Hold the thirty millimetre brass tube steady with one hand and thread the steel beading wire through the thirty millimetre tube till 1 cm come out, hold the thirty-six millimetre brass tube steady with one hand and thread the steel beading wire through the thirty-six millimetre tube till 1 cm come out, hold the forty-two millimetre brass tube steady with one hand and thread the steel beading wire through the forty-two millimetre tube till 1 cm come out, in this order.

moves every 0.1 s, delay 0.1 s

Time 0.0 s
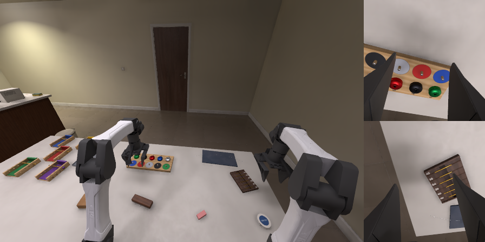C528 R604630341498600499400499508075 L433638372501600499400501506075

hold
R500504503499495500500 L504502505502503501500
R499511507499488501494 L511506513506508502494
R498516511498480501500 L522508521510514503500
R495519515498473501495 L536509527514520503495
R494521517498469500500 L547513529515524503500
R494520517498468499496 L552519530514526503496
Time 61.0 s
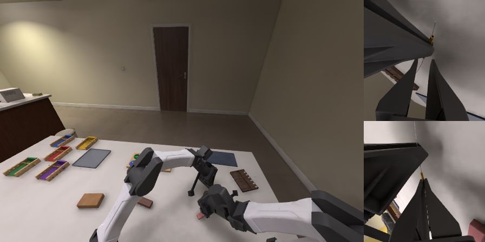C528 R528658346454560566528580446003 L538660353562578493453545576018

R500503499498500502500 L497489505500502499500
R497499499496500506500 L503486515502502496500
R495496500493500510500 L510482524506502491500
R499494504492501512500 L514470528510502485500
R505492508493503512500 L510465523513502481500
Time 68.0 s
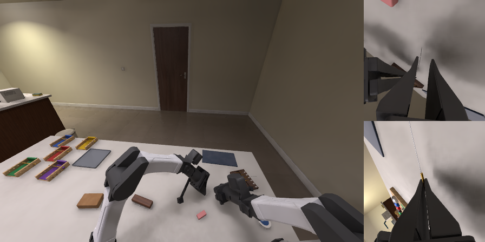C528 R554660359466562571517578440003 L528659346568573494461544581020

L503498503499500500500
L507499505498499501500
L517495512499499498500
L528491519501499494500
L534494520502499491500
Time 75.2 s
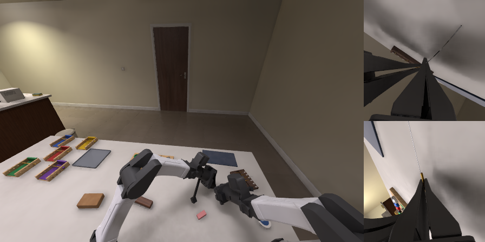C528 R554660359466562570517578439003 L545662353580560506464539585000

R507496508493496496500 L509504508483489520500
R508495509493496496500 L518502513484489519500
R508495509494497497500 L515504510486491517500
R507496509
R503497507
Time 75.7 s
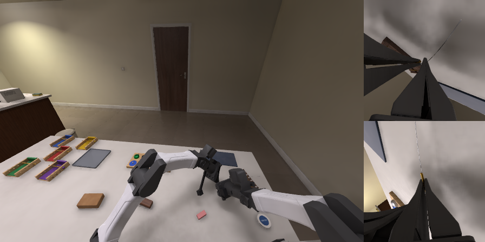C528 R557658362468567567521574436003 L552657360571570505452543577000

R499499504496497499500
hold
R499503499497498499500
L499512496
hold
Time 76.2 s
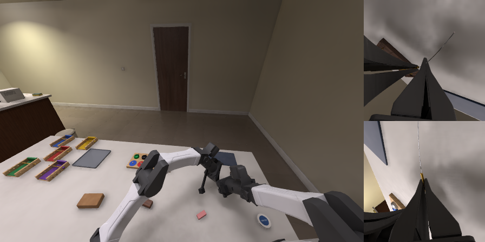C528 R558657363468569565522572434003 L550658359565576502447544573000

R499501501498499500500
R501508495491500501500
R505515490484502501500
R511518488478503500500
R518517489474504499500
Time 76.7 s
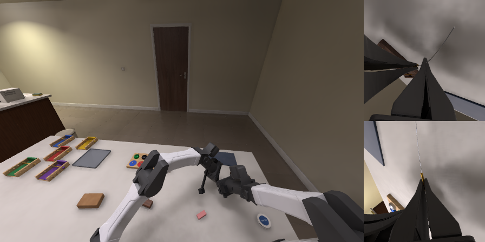C528 R559658363468571562522570432003 L550658358565576502447544572000

R523514490472504497500
R525511491470503495500
R527508491469502492500
R528506491468501490500
R529505492469501490500
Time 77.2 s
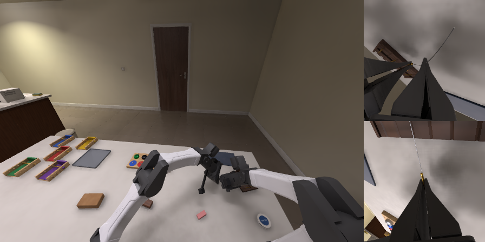C528 R566661364474585545519550416003 L550658358565576502447544572000

R530504494470501490500
R531505493472500489500
R531505491474499489500
R530504489475498489500
R529503488477498490500
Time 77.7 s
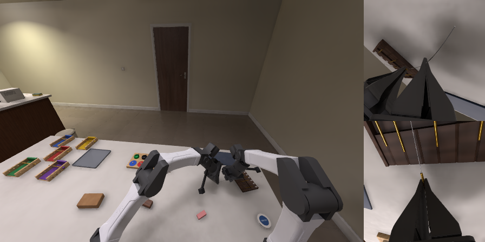C528 R574661368482596520520524405003 L550658358565576502447544572000

R528503495480498491500
R525502502484499492500
R520502503488499494500
R514502501
hold
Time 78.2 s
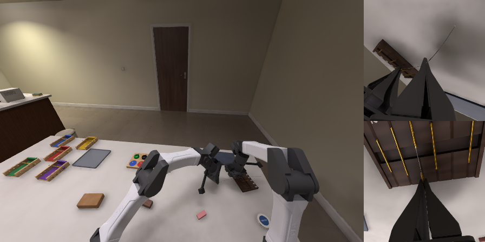C528 R582661369490600502521504402003 L550658358565576502447544572000

hold
hold
hold
hold
hold
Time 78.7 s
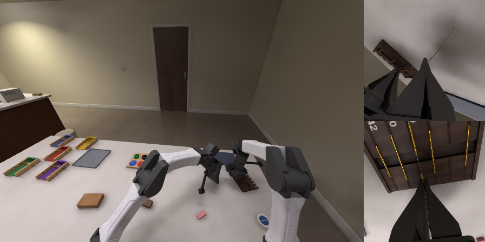C528 R583661368491600498522500402003 L550658358565576502447544572000

hold
hold
hold
hold
hold
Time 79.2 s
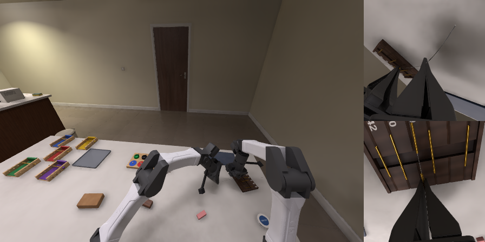C528 R583661368491600498522500402003 L550658358565576502447544572000

hold
hold
hold
hold
R507503502500501497500
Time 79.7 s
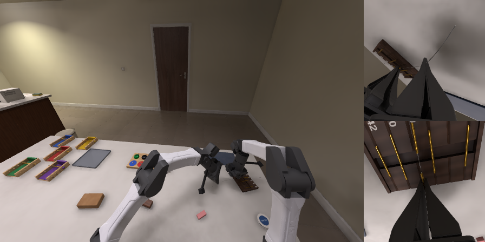C528 R583661368491600498522500402003 L550658358565576502447544572000

R509504503502502495500
R511506502503503493500
R512508501502503492500
R513510498
R513508498501503494510
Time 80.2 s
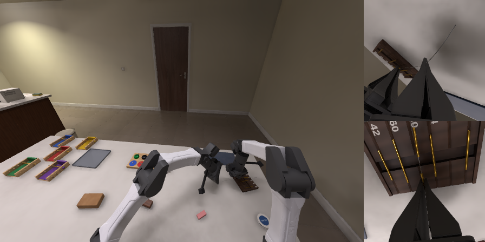C528 R585662368494600499521500402003 L550658358565576502447544572000

R511506499501503495506
hold
hold
hold
hold
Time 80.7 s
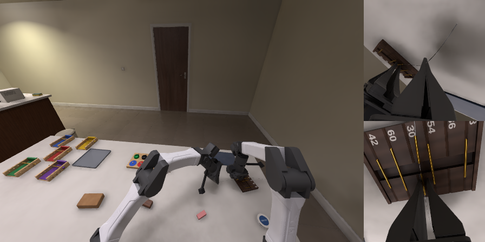C528 R586663368498600500520500402008 L550658358565576502447544572000

hold
hold
R505501498
R503492498
R501484498500501497500
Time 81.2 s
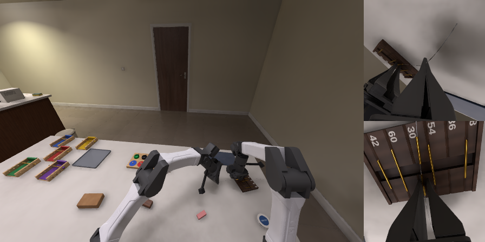C528 R587663368499600500520500402008 L550658358565576502447544572000

R500483499498500497500
R501485502496500497505
R505484511
R509488518498499498500
R511495522498499498500
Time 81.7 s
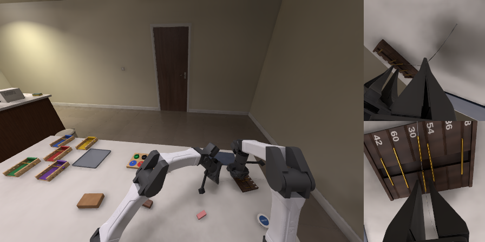C528 R586660369500600499520499402013 L550658358565576502447544572000

R512501525
R511505524498499498500
R511507523499500498500
R509510518500499498500
R507512514500499498500
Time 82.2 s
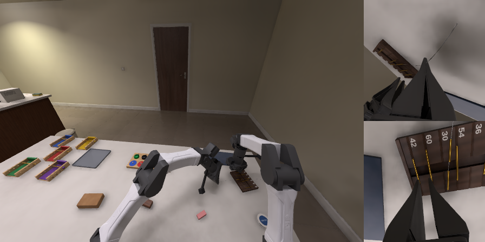C528 R589658378500600501520501402013 L550658358565576502447544572000

R506511510
hold
hold
hold
hold
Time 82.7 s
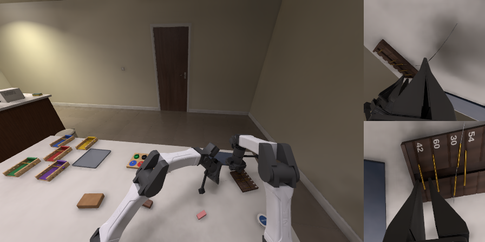C528 R589661380500600499520499402013 L550658358565576502447544572000

R505502508502500499500
hold
hold
hold
hold
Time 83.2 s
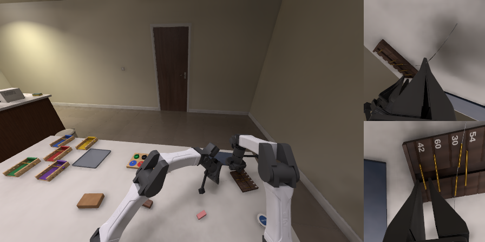C528 R589661380500600500520500402013 L550658358565576502447544572000

hold
hold
hold
hold
hold
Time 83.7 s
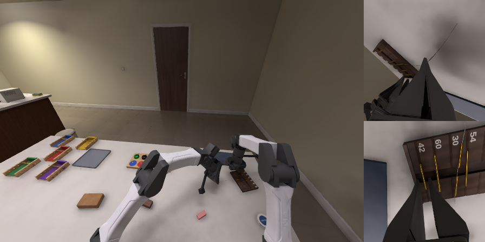C528 R589661380500600500520500402013 L550658358565576502447544572000

hold
hold
hold
hold
hold
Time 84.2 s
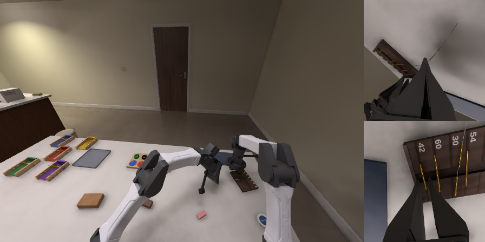C528 R589661380500600500520500402013 L550658358565576502447544572000

hold
hold
hold
hold
hold
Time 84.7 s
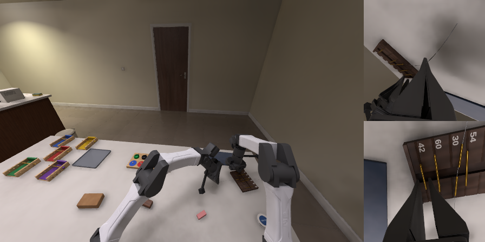C528 R589661380500600500520500402013 L550658358565576502447544572000

hold
hold
hold
hold
hold
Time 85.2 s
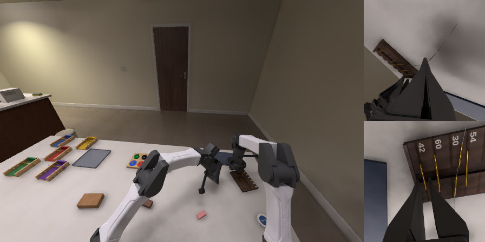C528 R589661380500600500520500402013 L550658358565576502447544572000

hold
hold
hold
hold
hold
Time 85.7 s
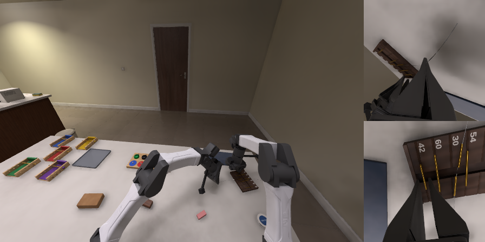C528 R589661380500600500520500402013 L550658358565576502447544572000

R502505504
R500507501501500500500
R500509500
R500512498
R500517496498500500500
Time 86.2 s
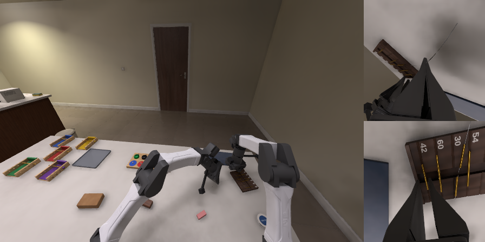C528 R589661381500600501520501402013 L550658358565576502447544572000

R500520496497500500500
R500520497
R500520496497500500500
R501519495
hold
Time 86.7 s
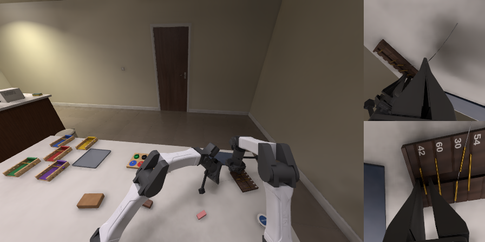C528 R589664380500600501520500402013 L550658358565576502447544572000

hold
R500515496
hold
hold
hold
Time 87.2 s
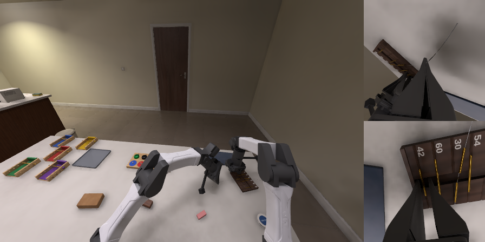C528 R589664380500600500520500402013 L550658358565576502447544572000

hold
hold
hold
hold
hold
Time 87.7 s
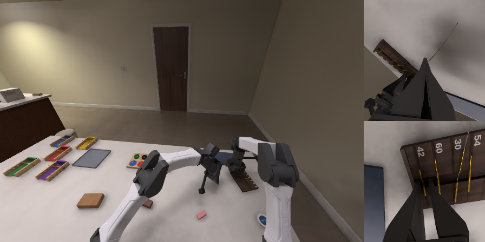C528 R589664380500600500520500402013 L550658358565576502447544572000

hold
hold
hold
hold
hold
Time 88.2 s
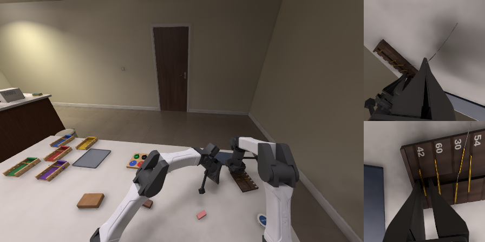C528 R589664380500600500520500402013 L550658358565576502447544572000

hold
hold
hold
hold
hold
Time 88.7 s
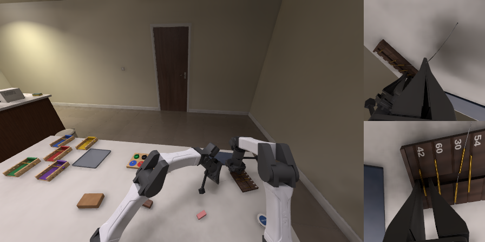C528 R589664380500600500520500402013 L550658358565576502447544572000

hold
hold
hold
hold
hold
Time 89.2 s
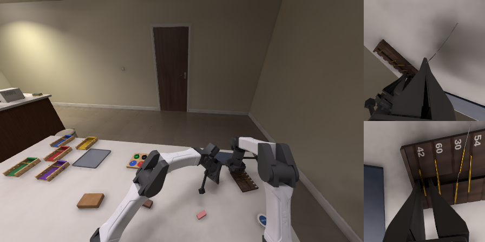C528 R589664380500600500520500402013 L550658358565576502447544572000

hold
hold
hold
hold
hold
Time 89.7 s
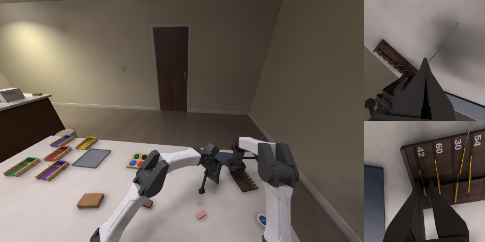C528 R589664380500600500520500402013 L550658358565576502447544572000

hold
hold
hold
hold
hold
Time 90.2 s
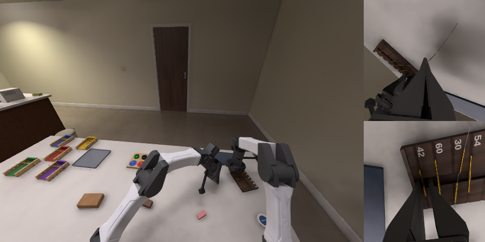C528 R589664380500600500520500402013 L550658358565576502447544572000

hold
hold
hold
hold
hold
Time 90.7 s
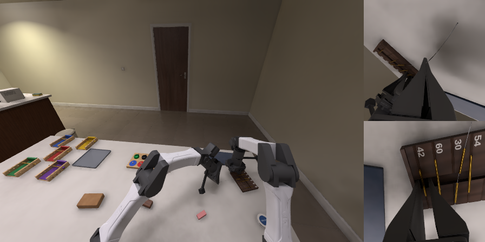C528 R589664380500600500520500402013 L551658358565576502447544572000

R500514496497500500497
hold
R500514495497500500497
hold
R500514495497500500497
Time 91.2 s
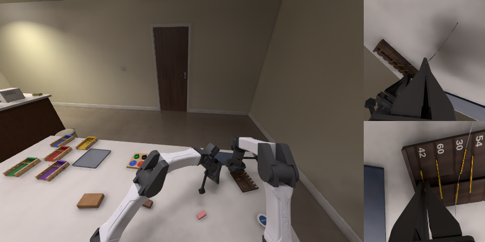C528 R589664380500600500521500402003 L551658358565576502447544572000

hold
hold
hold
hold
R500514494496500500509
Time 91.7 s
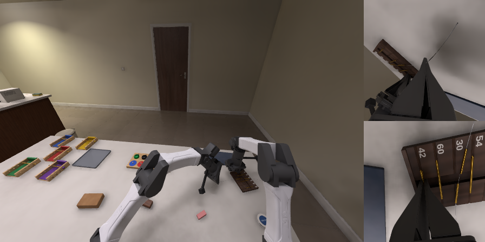C528 R589664380500600500521500402002 L551658358565576502447544572000

hold
hold
hold
hold
hold
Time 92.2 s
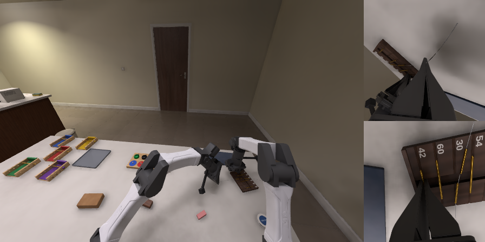C528 R589664380500600500521500402002 L551658358565576502447544572000

R500514495497500500509
hold
hold
hold
hold
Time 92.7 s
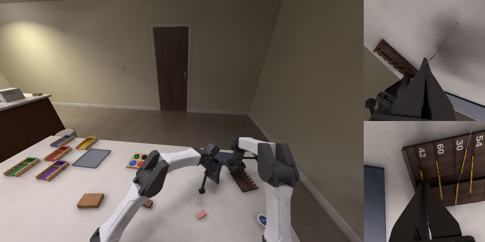C528 R589664380500600500521500402003 L551658358565576502447544572000

hold
hold
R500496496498501500500
R499480498501501500500
R495472506507499501500
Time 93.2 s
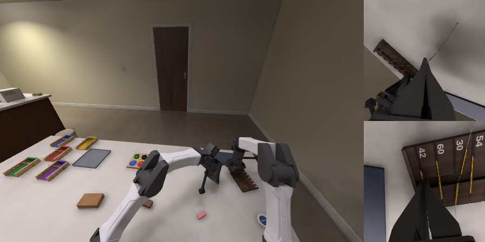C528 R589664380500600500521500402003 L551658358565576502447544572000

R490466512513497503500
R485463504520496504500
R480464487524495506500
R471473464525495507500
R464482451524495509500
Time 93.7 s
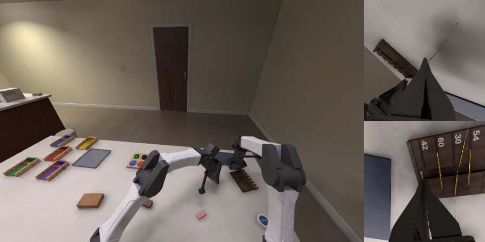C528 R587657380499599510521510403003 L551658358565576502447544572000

R456488455526496510500
R450490464527496511500
R444490475529497511500
R440489483530497511500
R436488488531497512500
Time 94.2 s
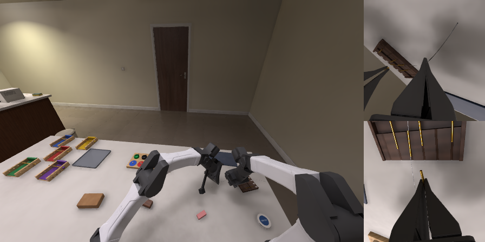C528 R574654359490594532527534410003 L551658358565576502447544572000

R435487489532497513500
R435485490532498514500
R434483489531498516500
R433484486530496517500
R434488483527494517500
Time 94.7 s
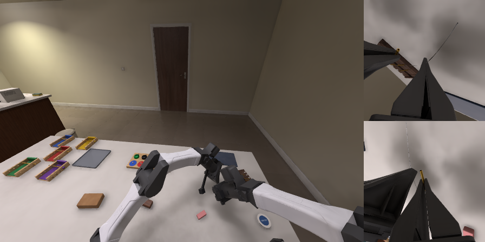C528 R549653350474579556532562428003 L551658358565576502447544572000

R443498482521493513500
R456507483514494508500
R469509493
R481508501506500503500
R491507508504502502500
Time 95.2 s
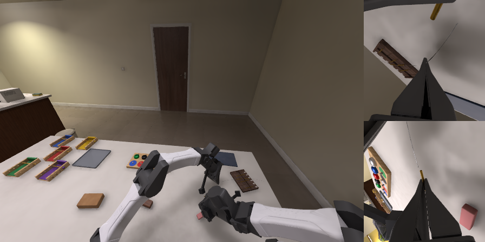C528 R527656341457564564535577447003 L551658358565576502447544572000

R498506511503501501500
R501505509
hold
hold
hold
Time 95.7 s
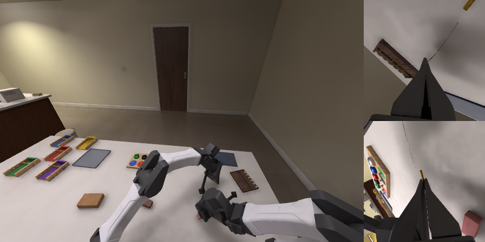C528 R526657343458562566533578448003 L551658358565576502447544572000

hold
hold
hold
hold
R504503502501499497500 L499510499500500503500
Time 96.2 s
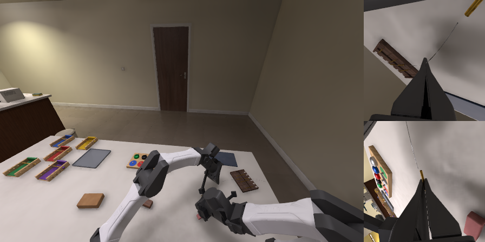C528 R526657344457561566533579448003 L551658358565576502447544572000

R505502503503499495500 L499511499500502503500
hold
R505502502
R505502502
hold
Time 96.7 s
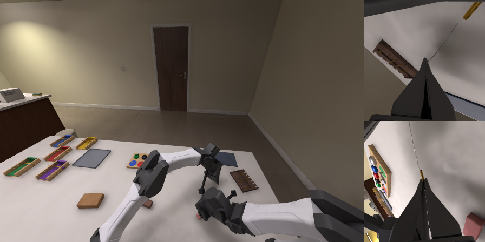C528 R526657344457561566535579450003 L550658358565576502447543573000

L500510499500501502500
hold
hold
hold
R504502501502500497500 L500510500501502502500
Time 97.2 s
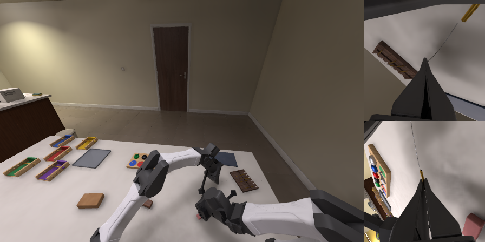C528 R526657344458561567536579450003 L550658358565576501447543573000

L500510500502503502500
R503502501
L500510500502503502500
R504503501501500498500
hold
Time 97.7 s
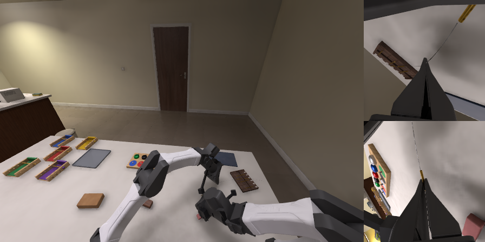C528 R526656344458561567537579451003 L550658358565576502448542574000

hold
hold
hold
hold
hold
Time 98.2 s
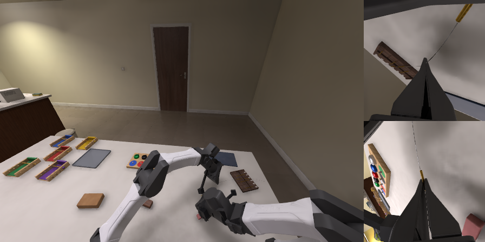C528 R526656344458561567537579451003 L550658358565576502449542575000

hold
hold
hold
hold
hold
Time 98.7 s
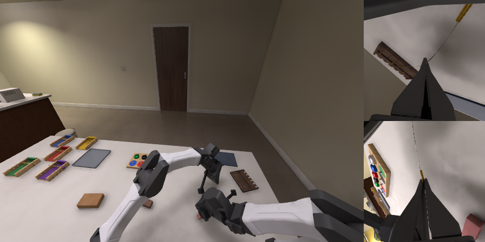C528 R526657344458561567537579451003 L550658358565576502449542575000

R503502501501500498500 L499510498
L497511497499501503500
hold
L496511496499501504500
L495512496498501504500
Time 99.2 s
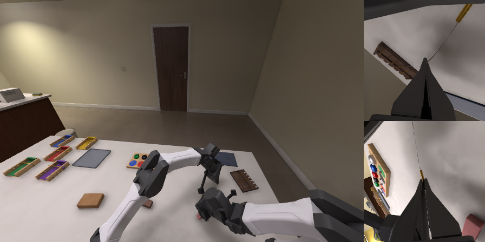C528 R526656344458561567538579451003 L550658358565576501449542575000

L494512495498501505500
L493512495
L493512494498501505500
hold
hold
